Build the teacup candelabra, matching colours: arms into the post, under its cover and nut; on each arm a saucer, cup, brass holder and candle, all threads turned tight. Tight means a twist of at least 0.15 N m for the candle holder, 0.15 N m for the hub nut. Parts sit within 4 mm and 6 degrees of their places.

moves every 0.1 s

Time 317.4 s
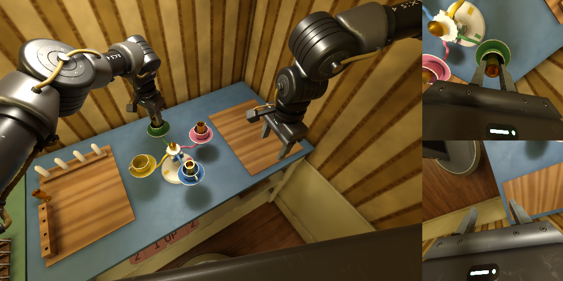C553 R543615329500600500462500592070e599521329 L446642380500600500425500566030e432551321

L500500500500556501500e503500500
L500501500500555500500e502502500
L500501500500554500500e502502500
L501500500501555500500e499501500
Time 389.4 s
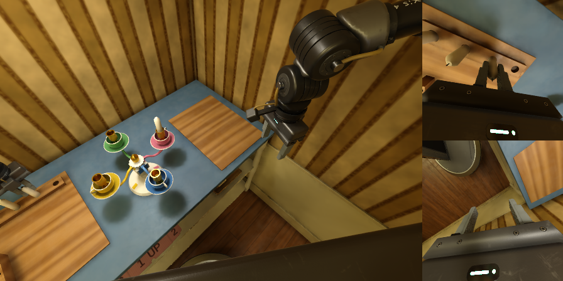C553 R543614329500600500462500592070e599520328 L329676322500600501557499582019e357571278

L506471497500502500500
L521469491500508500500
L538475485499514500500
L548478481500516500500e483477474
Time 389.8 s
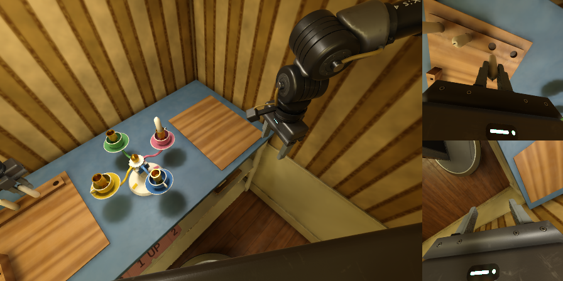C553 R543614329500600500462500592070e599520328 L337665319499600500565500576019e350561269

L550480481500517499500e488479479
L549481481499518499500e492485483
L549481481499518499500
L550481480499517499500
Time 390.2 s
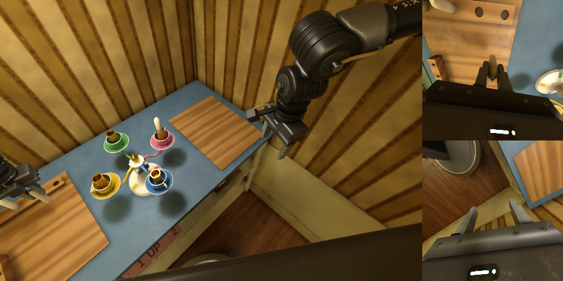C553 R543614329500600500462500592070e599520328 L358657310500600500582500557019e345554260

L549481480500517500500
L549481480500518500500
L550481480499518499500
L549482481499517499500e505492514
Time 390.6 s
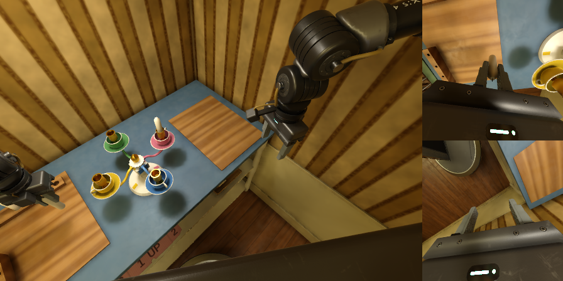C553 R543614329500600500462500592070e599520329 L378648302500600501594500534019e345551260

L549482481499517500500e508491521
Re500499500 L550481481499518500500e511491525
L550481482499518499500e515490531
L551481485499518499500
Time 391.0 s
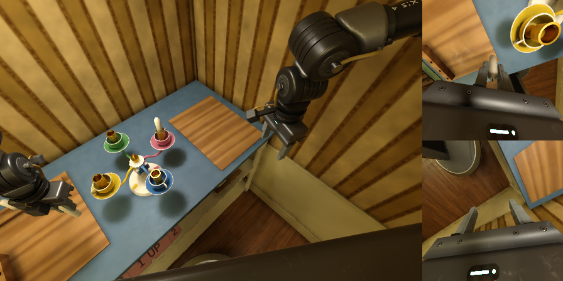C553 R543614329500600500462500592070e599520328 L399641294500600501600500509019e349547270

L550481489499518500500e529482548
L543484495499516500500e533480546
L534488501499513500500e531477538
L530490503500512499500e537467534
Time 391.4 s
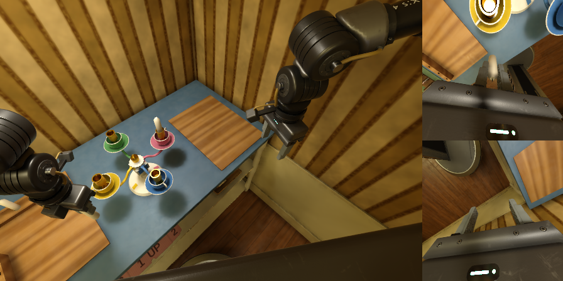C553 R543614329500600500462500592070e598520328 L417634291500600500599500486019e362539288

L530488506500513499500e547452534
L537484515500515500500e550459533
L542483524500518500500e545474527
L542484532500518500500e541483522
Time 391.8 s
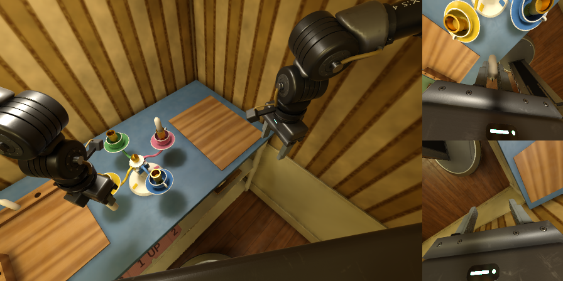C553 R543614329500600500462500592070e598520329 L432628297500600500593500464019e382523302

L539485537500518499500e537487517
L537486538500518499500e533488514
L534486537500517499500
L529488531500513500500
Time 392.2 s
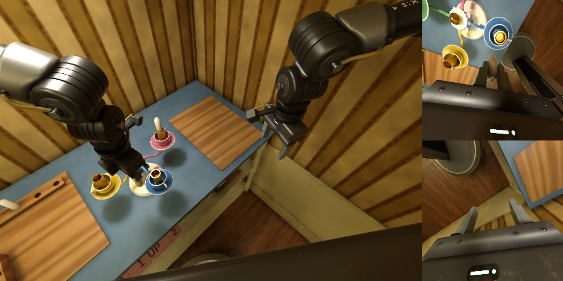C553 R543614329500600500462500592070e599520328 L448622313500600499580499441019e397518308

L521492522501509500500
L511496512501505500500
hold
hold
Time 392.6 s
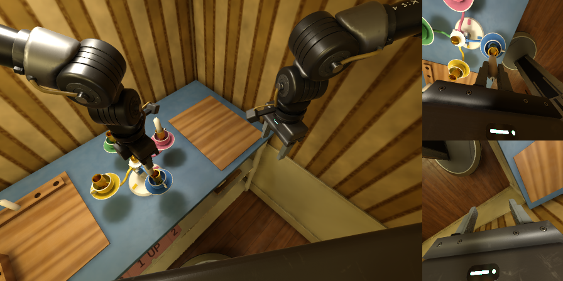C553 R543614329500600500462500592070e598520328 L454620319500600500575500434019e402517310

hold
hold
L504507503501500499500
L507514506502500499500
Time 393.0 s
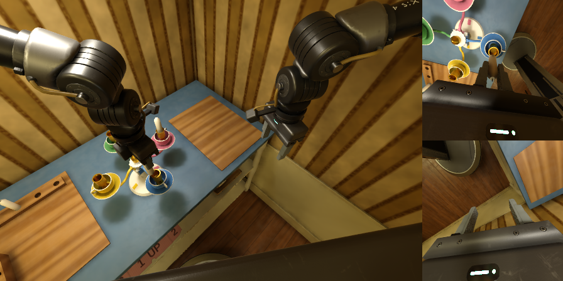C553 R543614329500600500462500592070e598520329 L454621319501600501575500434019e403518310

L505516505
L502514502
L500513500
L500513499
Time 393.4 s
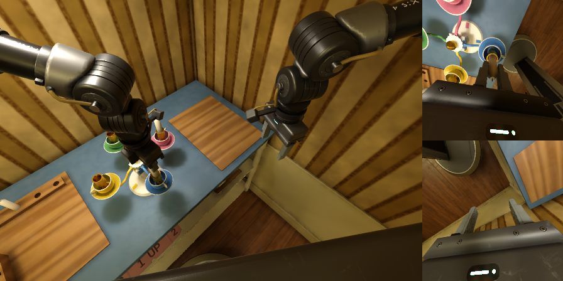C553 R543614329500600500462500592070e598520328 L456627320501600502575500434019e404523313

L500513500
L500513500
L500508500
hold
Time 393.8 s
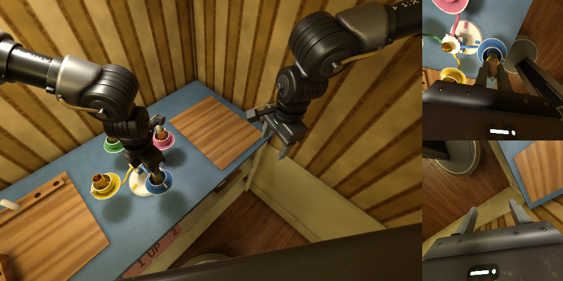C553 R543614329500600500462500592070e598520328 L456632320501600502575500434019e405527314

hold
hold
hold
hold
hold
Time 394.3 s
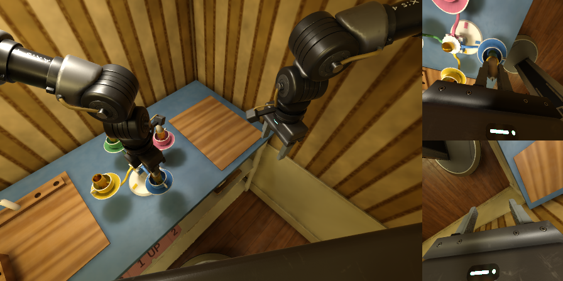C553 R543614329500600500462500592070e598520329 L456632320501600502575500434019e405527314

L500501500500500500515
hold
hold
hold
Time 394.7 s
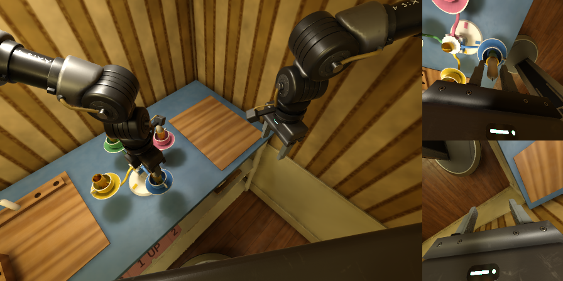C553 R543614329500600500462500592070e598520328 L456632320501600502575500434034e405528314

L500493499
R500499500 L500478499e499480494
L497470496500498500506e495473490
L489478488500494500500
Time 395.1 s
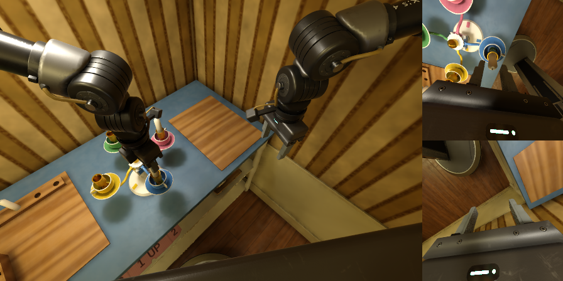C553 R543614329500600500462500592070e598520328 L455623319501600502577501436034e404521312

L481495478500489500500
L475514471499485500500
L471528467499482500500
L469533464499481500500
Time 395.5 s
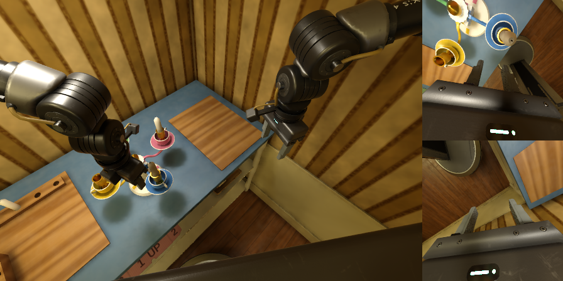C553 R543614329500600500462500592070e599520328 L444630307501600502589500455040e395524309

L470531465500482500500
L469531466500481500500
L466530468500480500500e461540483
L461527472499480499500e450541470
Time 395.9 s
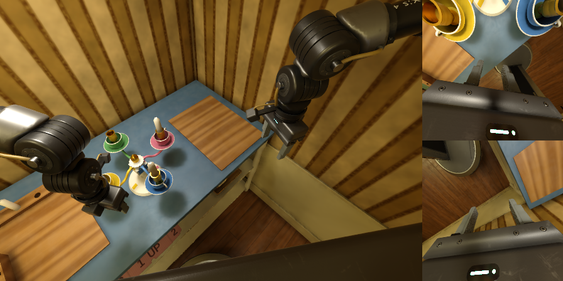C553 R543614329500600500462500592070e598520328 L430643293501600501598500482040e381539305

Re499499500 L455524478499479499500e444538458
L450520486500478500500e443528447
L448516492500479500500e447522438
L446510499500479501500
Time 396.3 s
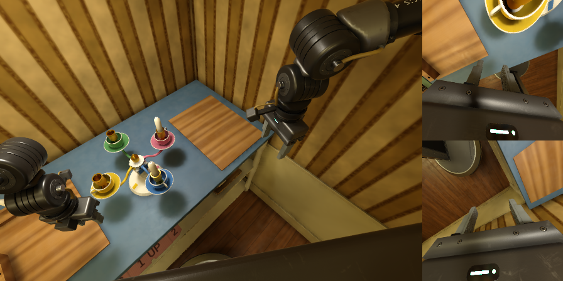C553 R543613329500600500462500592070e599519328 L409651288501600501599499513040e358551283

L446505505500480501500
L447501510500481500500
L446501512500482500500
L446500514500482500500
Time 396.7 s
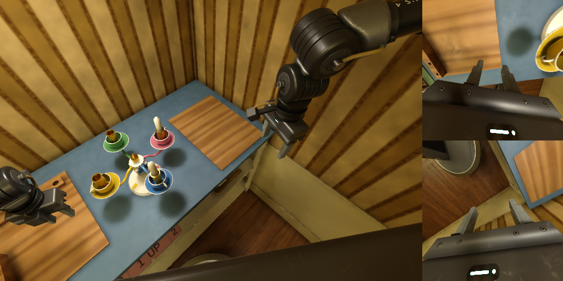C553 R543613329500600500462500592070e599519328 L386651292501600501592499540040e345551261

L446500514500482500500e491496472
L446500513500482500500e494495480
L447500513500482501500
L446500514500481501500
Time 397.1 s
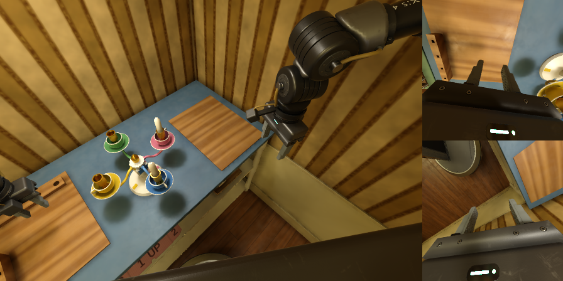C553 R543614329500600500462500592070e598520328 L363652298501600501577499563040e342550251

L447499514500482500500
L446500513500482500500
L446500513500482501500
L446500513500482501500
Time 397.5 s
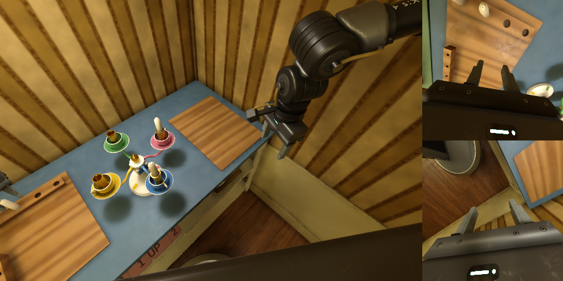C553 R543614329500600500462500592070e599520328 L340652304501600500558499582040e342551251

L447502513500481501500
L446504514500480501500
L453509512500481501500
L469518508500484501500
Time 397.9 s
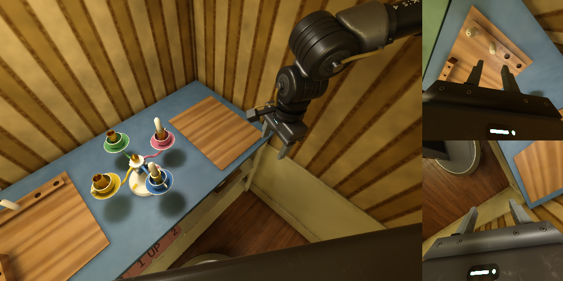C553 R543614329500600500462500592070e599520328 L319655309501600501533499594040e345555260

L484521504500488501500
L495513502
L500503501500498500500
hold
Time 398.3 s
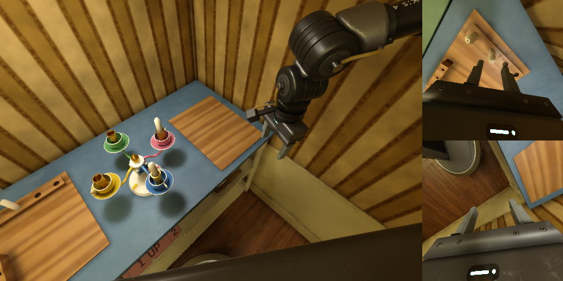C553 R543614329500600500462500592070e599520328 L317660310501600500525500597040e348560265

hold
L500510499
L500521499500500501500
L500526500
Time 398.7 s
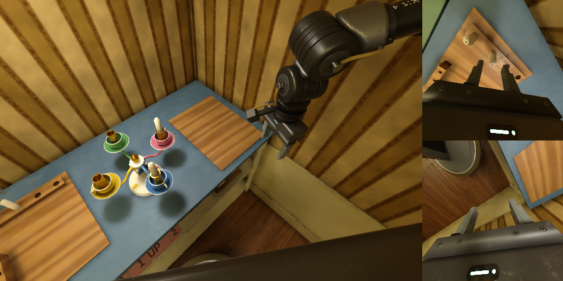C553 R543614329500600500462500592070e598520328 L317665309500600500525500597040e348562266

L500524501
L500523500
L501522500500500500500
L500516499
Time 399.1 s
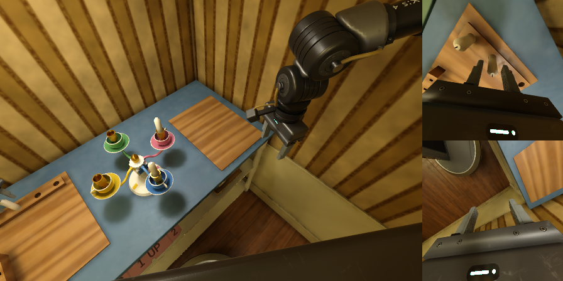C553 R543614329500600500462500592070e598520328 L317675310500600500525500597040e352570270

L500510500
hold
L500501500
hold
L500500500500500500460
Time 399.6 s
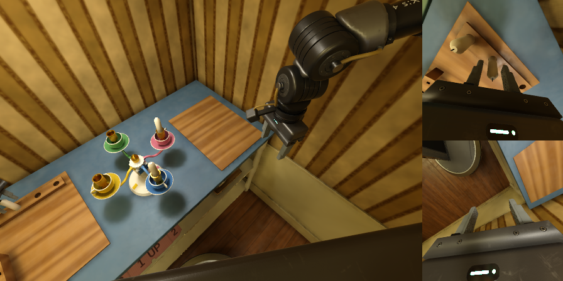C553 R543614329500600500462500592070e598520328 L317677310500600500525500597040e353572271

Le500496500
hold
hold
hold
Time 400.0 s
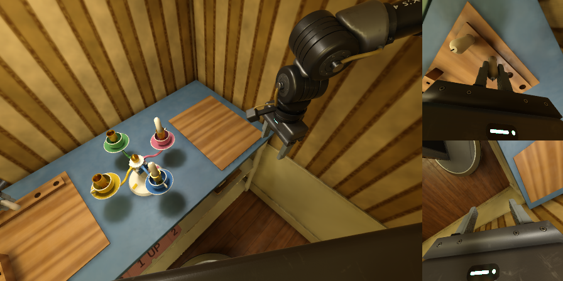C553 R543614329500600500462500592070e598520328 L317677310500600500525500597019e353571271

hold
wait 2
L500484500
L500468500500501500500
L501455499500504500500
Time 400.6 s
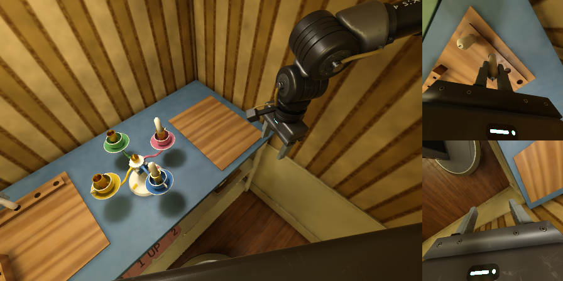C553 R543614329500600500462500592070e599520328 L317668310500600500526500597019e350566268

L502449499500507500500
L501445500500508499500
L503446501499509499500
L511449506499510500500
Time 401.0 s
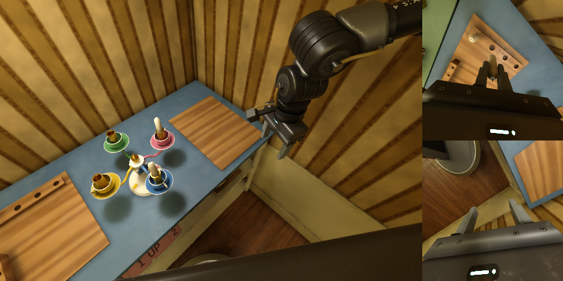C553 R543614329500600500462500592070e598520328 L317645310500600500538500593019e346551262

L521453511500511500500
L532461517500512500500
L539471521499511500500
L545481525499511500500
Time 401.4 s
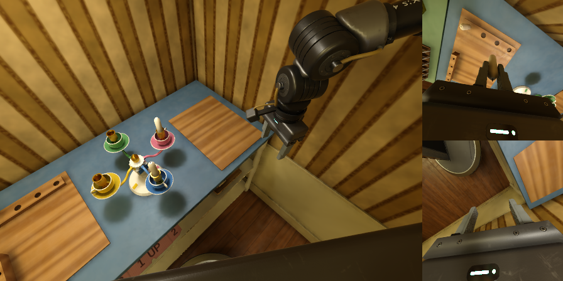C553 R543614329500600500462500592070e598520329 L331630318499600500552500585019e345542261

L547488526500510499500
L549491527500510499500
L549493526500509499500
L548494525500509500500
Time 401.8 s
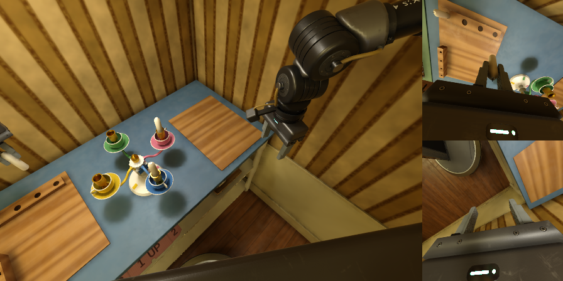C553 R543614329500600500462500592070e599520328 L352627328500600500564500577019e350540269

L549494526500509500500e517490528
L549494526500509500500e520488530
L549494527500509500500e522489530
L548494527500509499500
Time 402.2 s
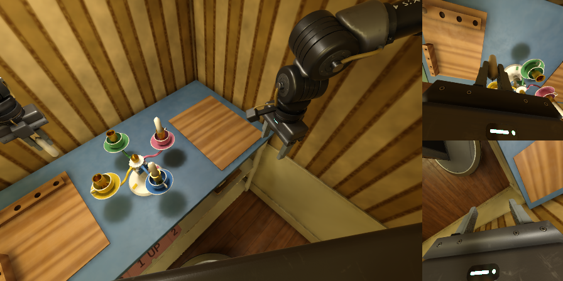C553 R543614329500600500462500592070e598520328 L373624340499600500574500567019e358536282

L548494526500509499500
L548494525500509500500
L548494526500509500500
L548494526500509500500e536488530
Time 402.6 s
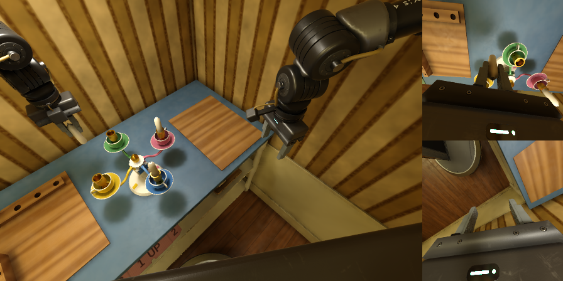C553 R543614329500600500462500592070e599520328 L393622350500600500582500557019e370534295

L547494525501509500500e538486528
L542494522501508500500
L532496517500506499500
L518497510
